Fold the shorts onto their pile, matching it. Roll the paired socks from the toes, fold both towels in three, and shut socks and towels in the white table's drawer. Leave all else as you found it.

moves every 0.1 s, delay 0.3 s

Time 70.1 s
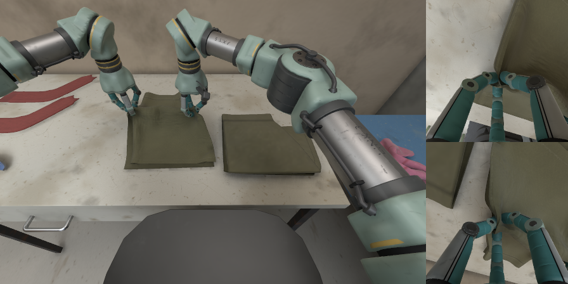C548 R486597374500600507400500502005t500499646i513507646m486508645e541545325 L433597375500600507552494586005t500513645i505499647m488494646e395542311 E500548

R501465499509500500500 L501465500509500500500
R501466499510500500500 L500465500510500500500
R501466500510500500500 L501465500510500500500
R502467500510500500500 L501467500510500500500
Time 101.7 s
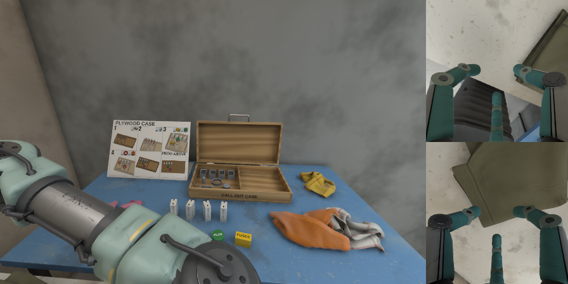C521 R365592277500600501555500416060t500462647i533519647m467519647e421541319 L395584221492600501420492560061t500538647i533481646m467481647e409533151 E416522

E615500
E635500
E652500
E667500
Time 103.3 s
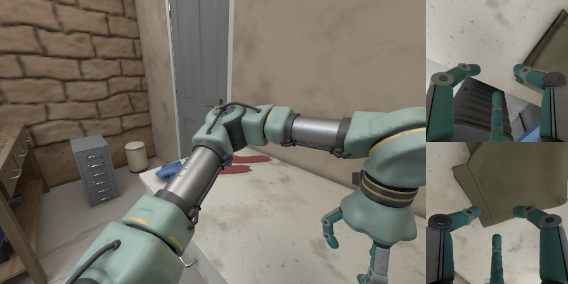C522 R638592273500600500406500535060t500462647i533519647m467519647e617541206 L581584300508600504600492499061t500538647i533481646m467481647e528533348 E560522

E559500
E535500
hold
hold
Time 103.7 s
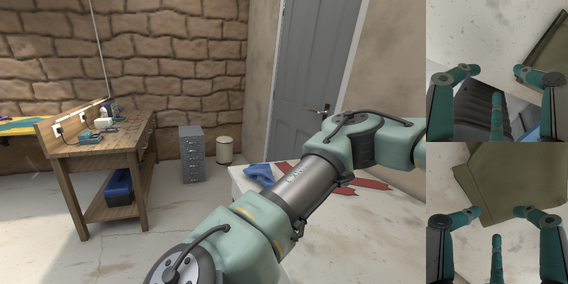C521 R644592216500600499427500569060t500462647i533519647m467519647e598541163 L601584264509600501592492460061t500538647i533481646m467481647e571533328 E583522

hold
hold
hold
hold
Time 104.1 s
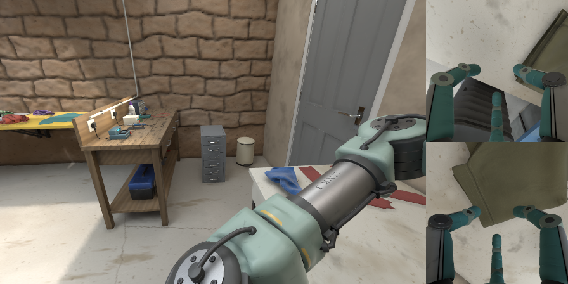C521 R642592208500600499432500573060t500462647i533519647m467519647e594541157 L603584258509600500589492455061t500538647i533481646m467481647e577533324 E586522

E499501
E487503
E465507
E435513
E405519
E377524
E354529
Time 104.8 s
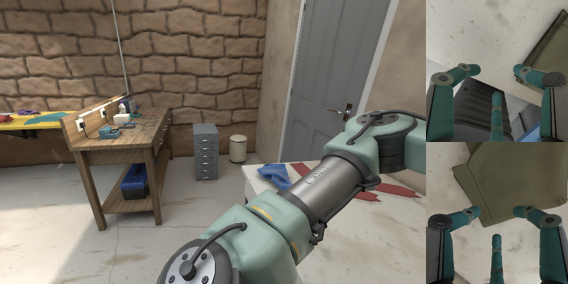C523 R644591224500600499424500565060t500462647i533519647m467519647e601541168 L600584269509600501593492465061t500538647i533481646m467481647e566532332 E580523

E337532
E328534
E328534
E335533
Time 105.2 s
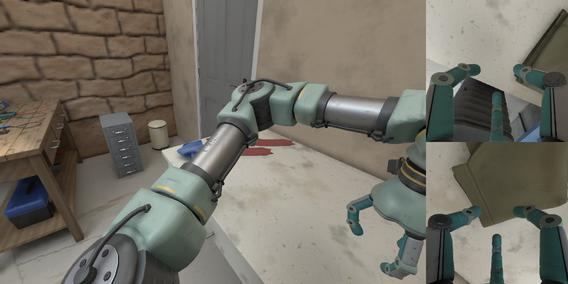C528 R632590290500600500403500524060t500462647i533519647m467519647e619539221 L572582310507600505599492511061t500538647i533481646m467481647e513530351 E553529

E349530
E370526
E397520
E428514
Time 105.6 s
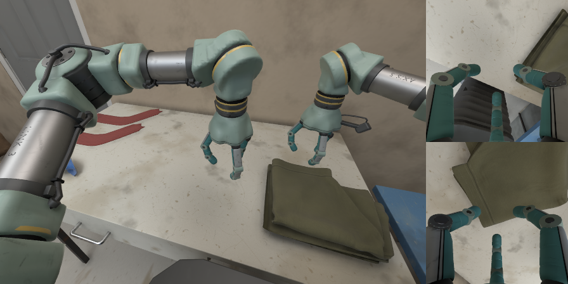C537 R551587366501600500415500447060t500462647i533519647m467519647e591536308 L494579337502600508562492578061t500538647i533481646m467481647e424527325 E507538

hold
hold
hold
hold
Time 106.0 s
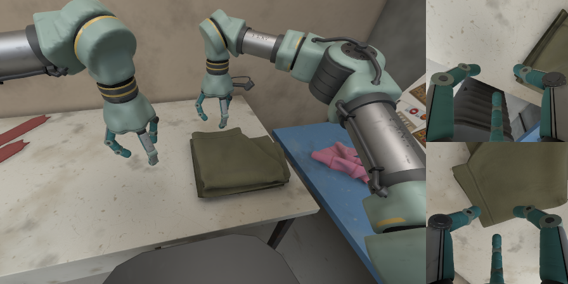C541 R499585375500600500440500420060t500462647i533519647m467519647e557534336 L457578328498600508529492595061t500538647i533481646m467481647e395526291 E486542

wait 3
B500501500
B500505500
B501512501
B501520502
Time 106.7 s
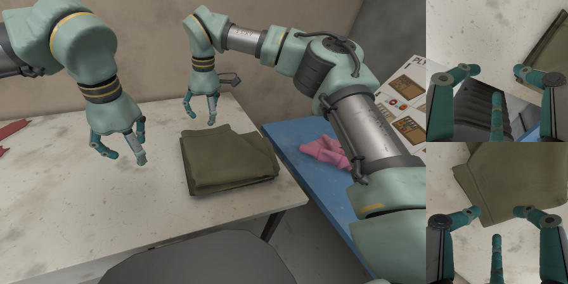C542 R496585375500600500441500419060t500462647i533519647m467519647e555534337 L454578327498600508527492596061t500538647i533481646m467481647e394526289 E485542

B501527503
B501534503
B502541504
B502547504
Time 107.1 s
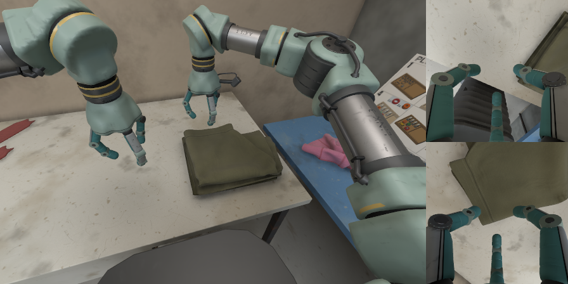C542 R495585375500600500441500419060t500462647i533519647m467519647e553534337 L454577327498600508527493596061t500538647i533481646m467481647e393526289 E485542

B502553505
B502558506
B503562506
B503566506
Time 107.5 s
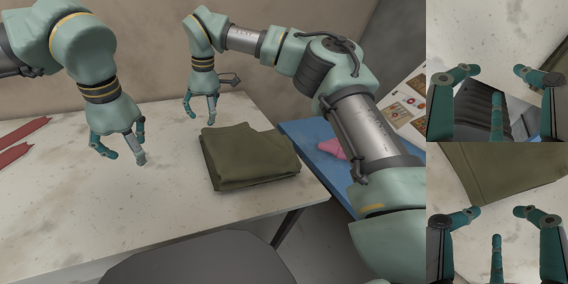C542 R495585375500600500441500419060t500462647i533519647m467519647e551534337 L454578327498600508527492596061t500538647i533481646m467481647e391526288 E485542

B503570506
B503573507
B503575507
B503576508
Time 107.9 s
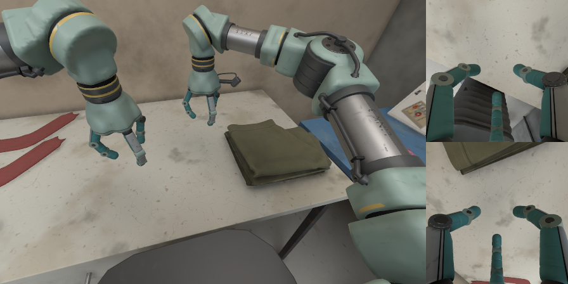C542 R496585375500600500441500419060t500462647i533519647m467519647e550534336 L454578327498600508527493596061t500538647i533481646m467481647e390526288 E485542

B503576507
B503576507
B503575507
B503574507
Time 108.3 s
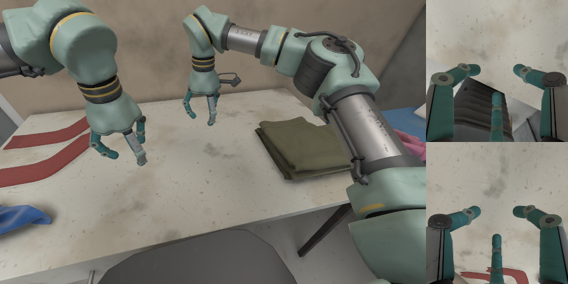C542 R496585375500600500441500419060t500462647i533519647m467519647e551534337 L455578327498600508527492596061t500538647i533481646m467481647e390526288 E485542

B503571507
B503568507
B503563506
B502559505
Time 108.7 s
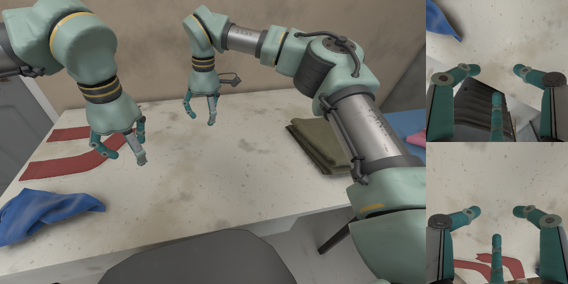C542 R496585375501600500441501419060t500462647i533519647m467519647e551534337 L455578327498600508527492596061t500538647i533481646m467481647e391526288 E485542

B502554505
B502548505
B502542504
B502536503
